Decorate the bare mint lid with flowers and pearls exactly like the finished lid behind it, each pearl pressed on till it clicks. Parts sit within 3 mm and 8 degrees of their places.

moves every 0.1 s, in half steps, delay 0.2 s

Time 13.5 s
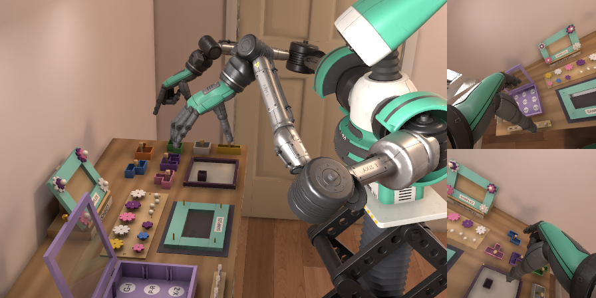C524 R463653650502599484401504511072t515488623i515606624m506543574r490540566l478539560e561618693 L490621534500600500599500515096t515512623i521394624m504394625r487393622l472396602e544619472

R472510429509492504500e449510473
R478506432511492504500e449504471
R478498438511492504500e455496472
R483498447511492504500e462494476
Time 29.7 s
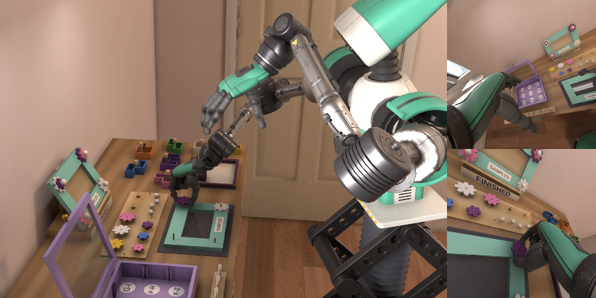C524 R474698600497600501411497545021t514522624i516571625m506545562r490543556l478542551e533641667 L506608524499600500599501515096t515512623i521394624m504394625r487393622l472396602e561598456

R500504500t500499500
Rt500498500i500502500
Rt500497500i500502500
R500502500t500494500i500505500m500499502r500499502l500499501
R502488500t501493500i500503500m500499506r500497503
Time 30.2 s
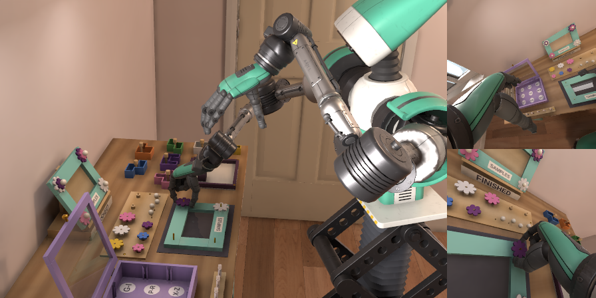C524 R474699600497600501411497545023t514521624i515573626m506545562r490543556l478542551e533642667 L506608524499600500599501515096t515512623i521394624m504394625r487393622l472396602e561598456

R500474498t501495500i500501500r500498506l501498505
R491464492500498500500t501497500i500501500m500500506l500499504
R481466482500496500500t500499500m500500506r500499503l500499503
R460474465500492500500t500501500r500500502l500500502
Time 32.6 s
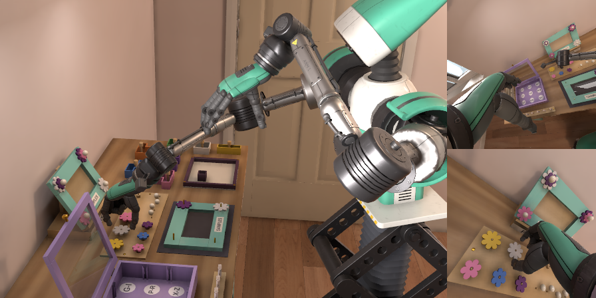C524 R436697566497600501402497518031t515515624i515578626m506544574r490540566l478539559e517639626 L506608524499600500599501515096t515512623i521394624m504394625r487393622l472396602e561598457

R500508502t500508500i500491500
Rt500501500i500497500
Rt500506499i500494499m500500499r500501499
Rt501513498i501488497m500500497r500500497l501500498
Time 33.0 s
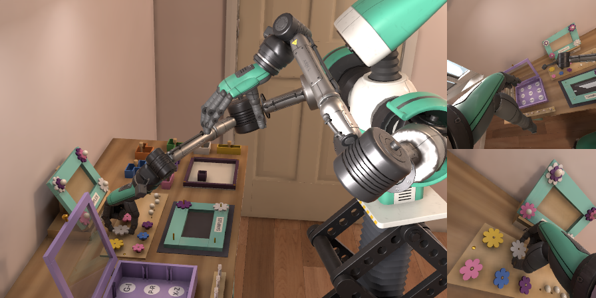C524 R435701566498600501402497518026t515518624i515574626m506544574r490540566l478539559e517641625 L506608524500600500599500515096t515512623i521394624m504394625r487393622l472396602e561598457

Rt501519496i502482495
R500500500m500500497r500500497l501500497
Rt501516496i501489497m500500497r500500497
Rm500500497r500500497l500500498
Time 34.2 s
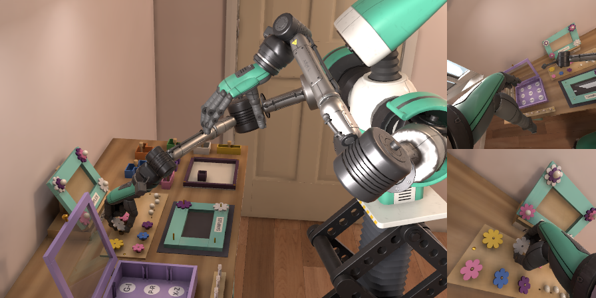C524 R435700566498600500402498518007t516530623i517558623m507545564r491540557l479541552e517640625 L506608524500600500599500515096t515512623i521394624m504394625r487393622l472396602e561598457

R522462484t499499500m500499503r499501502l500500502
R546470467i499502500m500499504r500500503l501499503
R568480451t500501500i500499500m500500504r500499503
R580492441r500499503l501499502e502504490
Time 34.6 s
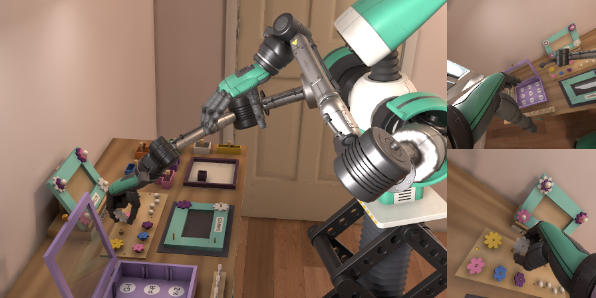C524 R437693564498600500402498518010t515529624i516564625m507544565r490542558l478541553e516638627 L506608524500600500599500515096t515512623i521394624m504394625r487393622l472396602e561598457

R585498436t500504500i500496500r500499501e502506482
R587500437e503510474
R587502437t500502500i500498500e505514468
R583508438t500496501i500505501m499500503r500500502l500500502e508514463
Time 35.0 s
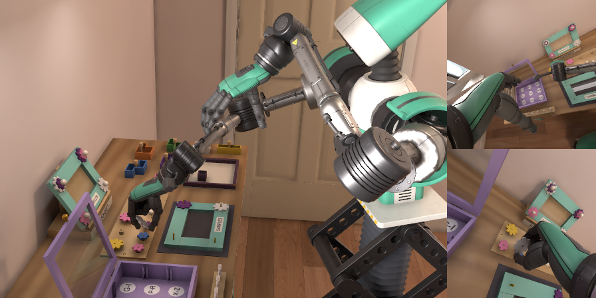C524 R455690551497600500402497518008t515530624i516562625m507544569r490541561l479540555e517639626 L506608524500600500599500515096t515512623i521394624m504394625r487393622l472396602e561598457

R578518443e510518461
R548516465m500500502r500500502
Rm500500502r500500502l500500502
R498500500500500500500m500500502r500500502
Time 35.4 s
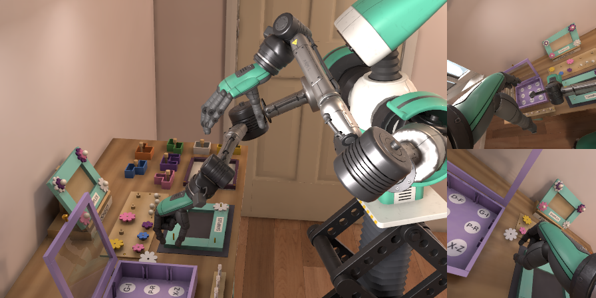C524 R472693539497600500402497518012t515528625i516566626m506544571r490541563l479540557e518643618 L506608524499600500599501515096t515512623i521394624m504394625r487393622l472396602e561598457

R498498502r500500502
Rm500500501
R500498500l501499501
R500496498t500495500i500505500
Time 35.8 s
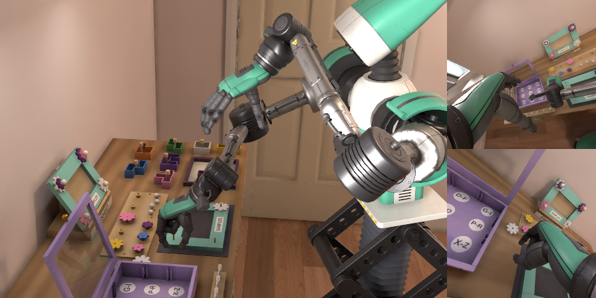C524 R473693538497600500402497518013t515527625i516567626m506544573r490541566l478540559e519643617 L506608524500600500599500515096t515512623i521394624m504394625r487393622l472396602e561598457

R500490500t500489500i500511500
R500484500t500484500i499515500
R500480502t500484500i499515500
R502484500i500510499
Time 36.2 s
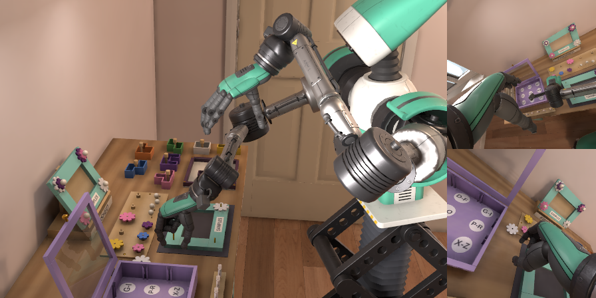C524 R473692538497600500402497518025t515520625i516575626m506544574r490541566l479539560e519643617 L506608524500600500599500515096t515512623i521394624m504394625r487393622l472396602e561598457

hold
hold
hold
hold
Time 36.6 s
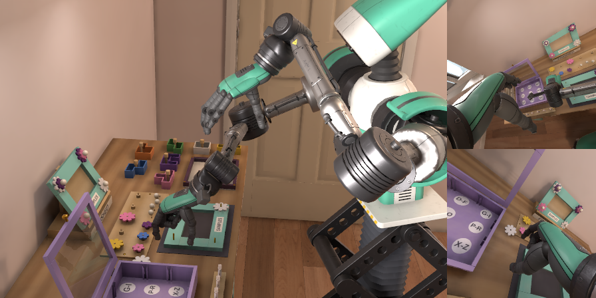C524 R473689538497600500402497518044t515506625i515587625m506544574r490541566l479539560e518642617 L506608524500600500599500515096t515512623i521394624m504394625r487393622l472396602e561598457

Rt500499500i500502501
Rt500495500i500507501
Rt500488500i500512500
Rt500485499i500514498
R500498500t500488498i500510498
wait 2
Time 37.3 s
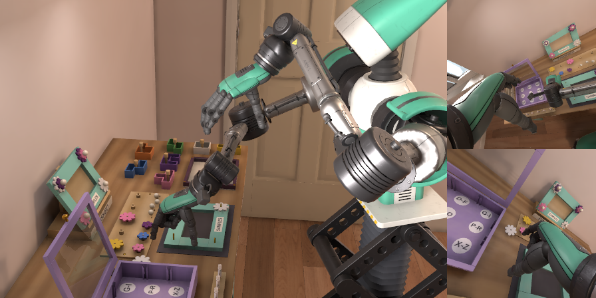C524 R473689538497600500402497518063t515494625i515601625m506544574r490541566l479539560e518642617 L506608524500600500599500515096t515512623i521394624m504394625r487393622l472396602e561598457

hold
R500498500500498500500t500501500i500499500
R500496500502496500500t500506501i500494501
R498492500502492498500t500511501i500489501
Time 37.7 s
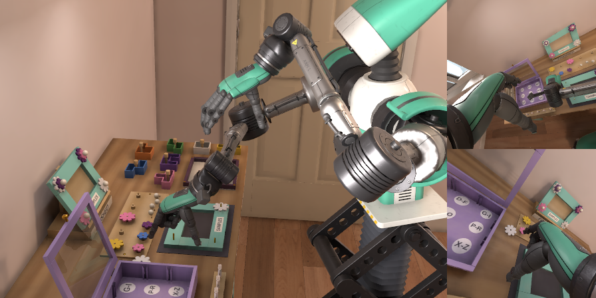C524 R473689538497600500402497518071t515488623i515604624m506544574r490541566l479539560e518642617 L506608524500600500599500515096t515512623i521394624m504394625r487393622l472396602e561598457

R496490499502488498500t500513500i500491500
R490492500504486499500t500512495i500494498
R482496498504486499500t500512489i500492490
R474500497502486498500t500512484i500489483
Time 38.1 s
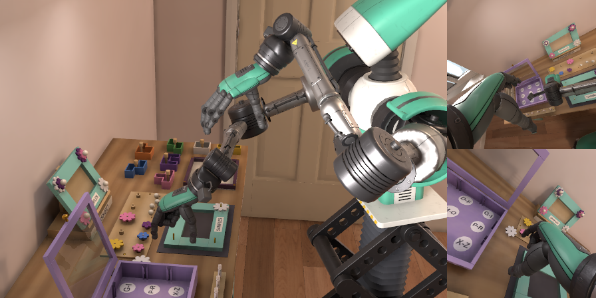C524 R472688538498600502401498512053t515499624i515592626m506544574r490541566l479539560e518641618 L506608524499600500599501515096t515512623i521394624m504394625r487393622l472396602e561598457

R468500495502486498500t500505491i501490485
R464500495504486499500t500505493i500498492
R462500494504486499500t500501499i500501501
R460502494502486498500t500505498i500497501m500500499r500500499l500501499
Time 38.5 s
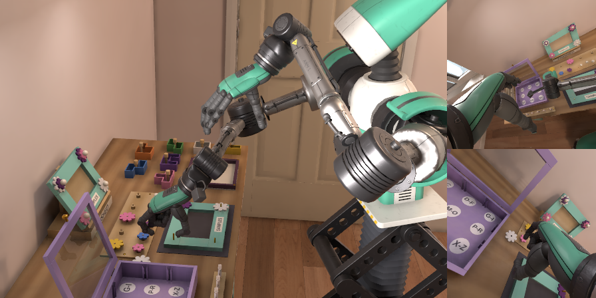C524 R466688537499600505400499501032t516514610i516578609m506544574r490541566l479539560e517640618 L506608524499600500599501515096t515512623i521394624m504394625r487393622l472396602e561598457

R458506493502486498500t500499500i500499499m500500501r500499500l500501500
R460514494504486499500t500503500i501496498m500500499r500500499l500500499
R469520493504486499500t500507499i501493497m500500497r500500497l500500497
R477526495502486498500t501511497i502490496
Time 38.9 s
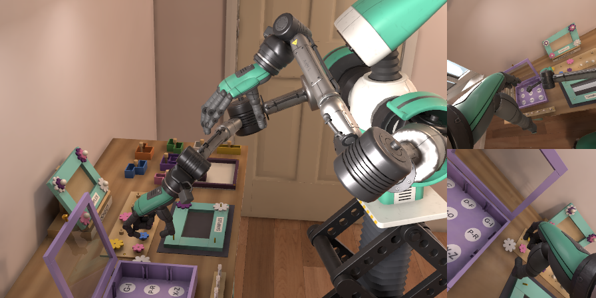C524 R458689536500600508400501490028t516517608i516577609m506544574r490540566l479539559e517638614 L506608524499600500599501515096t515512623i521394624m504394625r487393622l472396602e561598457

R484528497502486498500t500497499i499503500m500500502r500500502l500500501e502498492
R492526500504486499500r500500502l500500502
R496520499504486501500i499507502r500500502
R500518498502486498500r500500501l500500501
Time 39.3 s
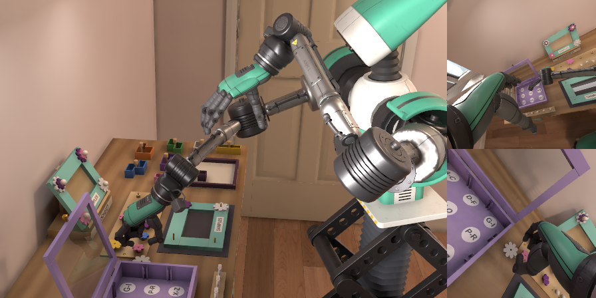C524 R453694535501599511402503480022t516521606i517573607m506544573r490540565l479539558e517638611 L506608524499600500599501515096t515512623i521394624m504394625r487393622l472396602e561598457

R500516500502486498500
R500510500502490498500
R500506500502494500500
hold
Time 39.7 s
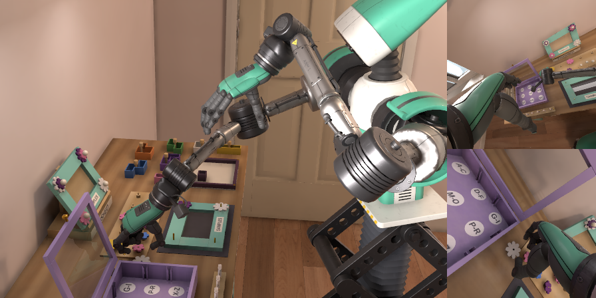C524 R453698535501599513404504471029t516517607i516577608m506544574r490540566l478539559e518638610 L506608524500600500599500515096t515512623i521394624m504394625r487393622l472396602e561598457

hold
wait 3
R502508500
R502518500
R502526500500498498500
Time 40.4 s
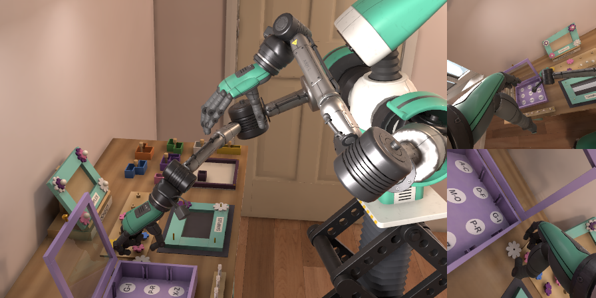C524 R453699535500599514405505469029t516517607i516577608m506544574r490540566l478539559e518638610 L506608524500600500599500515096t515512623i521394624m504394625r487393622l472396602e561598457

R500526500
R500522500500500500500
R500518500
R500512500
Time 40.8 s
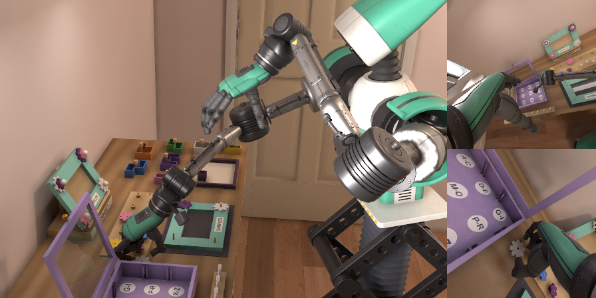C524 R453703535501599514405505468029t516517607i516577608m506544574r490540566l478539559e519640609 L506608524500600500599501515096t515512623i521394624m504394625r487393622l472396602e561598457

R500506500
R500502500
hold
hold
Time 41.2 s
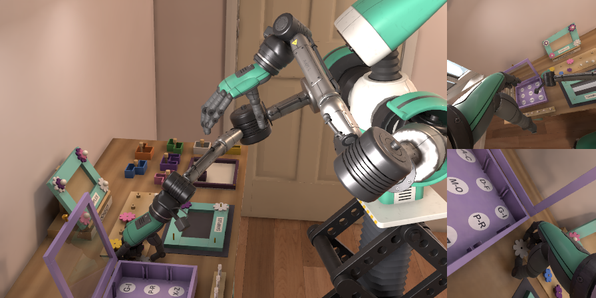C524 R453706535501599514405505468029t516517607i516577608m506544574r490540566l478539559e519641609 L506608524499600500599501515096t515512623i521394624m504394625r487393622l472396602e561598457

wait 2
R502500500
R500502500
R500504500
R500500500
hold
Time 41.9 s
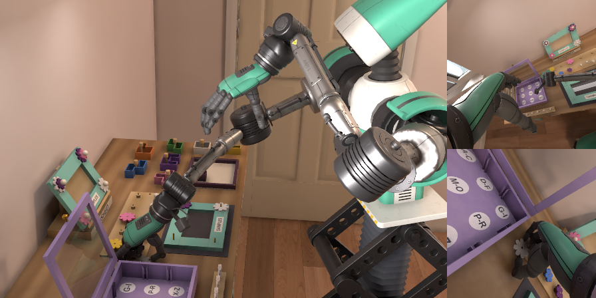C524 R453707535501599514405505468028t516517607i516577608m506544574r490540566l478539559e520642609 L506608524500600500599500515096t515512623i521394624m504394625r487393622l472396602e561598457

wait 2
Ri500501500
hold
Rt500501500i500499500
Rt501505500i501495500
hold
Rt501504500i501495500
Rt500499500i499500500
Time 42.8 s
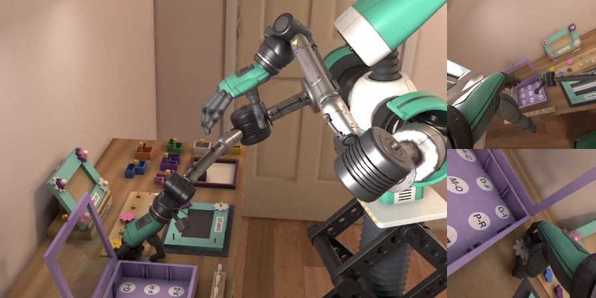C524 R453707535501599514405505468026t516518607i516575607m506544574r490540566l478539559e520642609 L506608524500600500599500515096t515512623i521394624m504394625r487393622l472396602e561598457

Rt500500499i500498499m500500499r500500499
Rt500503499i501496499m500500497r500500497l501500497
Rt500505498i501494498
Rt500505499m500500497r500500497
Rt500507499i500494499m500500497r500500497l501501498
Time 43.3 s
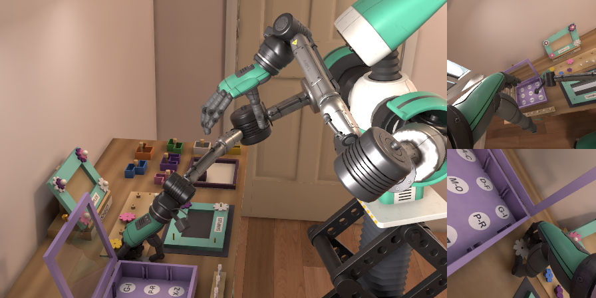C524 R453707535501599514405505468023t517520606i517572607m506544573r490540565l478539559e520642608 L506608524500600500599500515096t515512623i521394624m504394625r487393622l472396602e561598457

Rt501506499m500500497r500500497l501501498
R500498500t500503500i500497500m500500497r500500497l500500498
R500492500t500502499m500500497l500500498
R502486500r500501499
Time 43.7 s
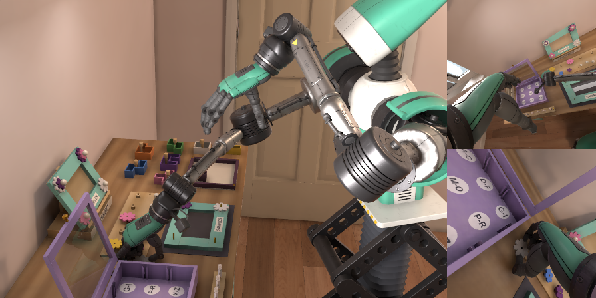C524 R453707535501599514405505468021t516522606i517571608m506544569r490540561l479540555e520642608 L506608524500600500599500515096t515512623i521394624m504394625r487393622l472396602e561598457

R502478502l500501499
R500472502r499502500
R500468502
R500464498
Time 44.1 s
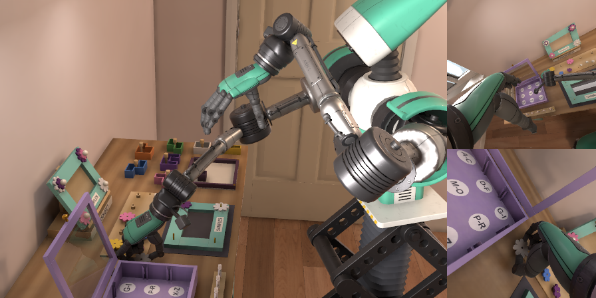C524 R453704535501599514405505468021t517522606i517571608m506544566r490541559l479540553e519641609 L506608524500600500599500515096t515512623i521394624m504394625r487393622l472396602e561598457

R502464500500504500500
R504466503498508500500
R511468515496518501500
R520468529496530501500
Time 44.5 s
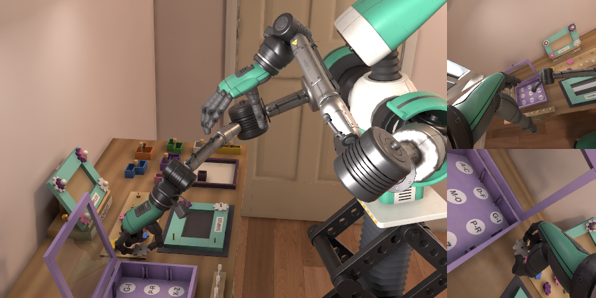C524 R453697535501599514405505469021t517522606i517571608m506544566r490542559l478541553e518639611 L506608524500600500599500515096t515512623i521394624m504394625r487393622l472396602e561598457

R532476543496538501500i501496498m500500501l500500501
R540486551495540503500t500503499e498506549
R545494559495540503500i501495498m500500499r500500499l501500500
R547500559494538501500t500504499i501494498m500500498r500500498l501500498
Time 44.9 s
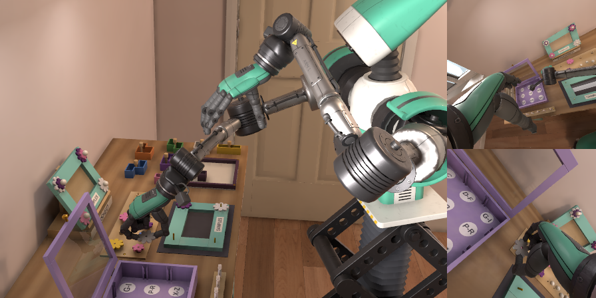C524 R457691540502599510401503488021t517522606i517571608m506544566r490542559l478541553e517639617 L506608524500600500599500515096t515512623i521394624m504394625r487393622l472396602e561598456

R544508554494538501500t500505499m500500497r500501497
R539516549496540501500i501493498m500501498l500501498
R529524537496540501500m500501498
R518530522496538501500
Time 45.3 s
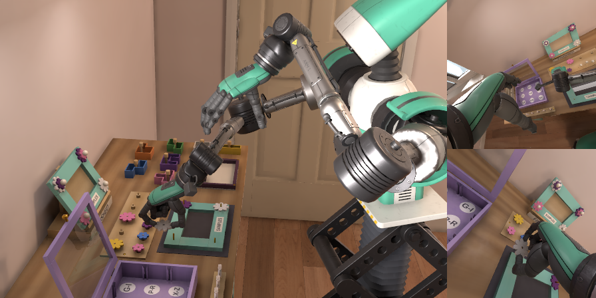C524 R466691552501600504401501516021t517522606i517571607m506544565r490542558l479541552e518642627 L506608524500600500599500515096t515512623i521394624m504394625r487393622l472396602e561598456

R508526510496530501500
R504518503498520502500t500503499i500496499
R502510500500512500500t500502499i500497499m500500501r500500501l500499501
Rm500499502l501499502
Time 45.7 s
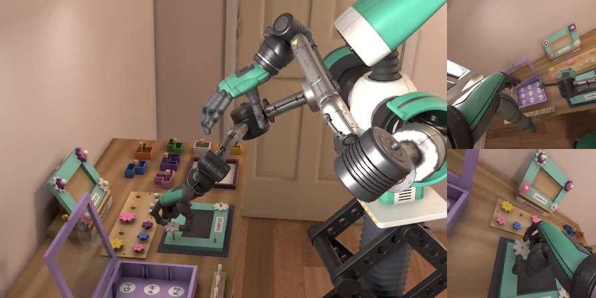C524 R471695557501600501408500539021t516522607i517570607m506545563r490543556l478542551e520647628 L506608524500600500599500515096t515512623i521394624m504394625r487393622l472396602e561598457

R500500500m500499503r500499502
hold
hold
R500504500500498500500
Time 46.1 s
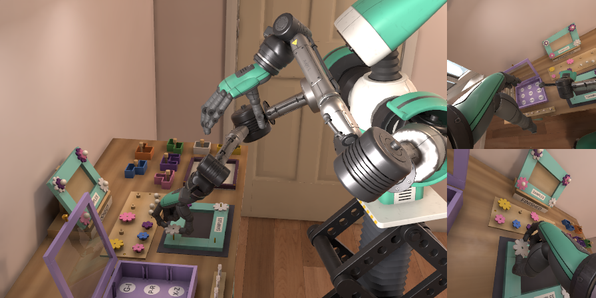C524 R471697557500600500411500546021t516522607i517571608m506544564r490543558l478541552e521648627 L506608524499600500599501515096t515512623i521394624m504394625r487393622l472396602e561598457

R502508498
R502508498
R500506500
R500506500
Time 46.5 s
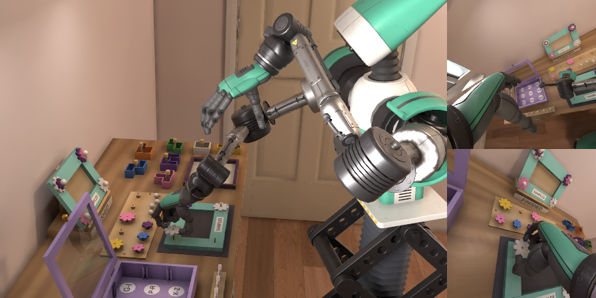C524 R471698557500600500411500545021t516522607i517571608m506544566r490542559l479541553e521648627 L506608524500600500599501515096t515512623i521394624m504394625r487393622l472396602e561598457

R500506500e499496504
hold
hold
hold
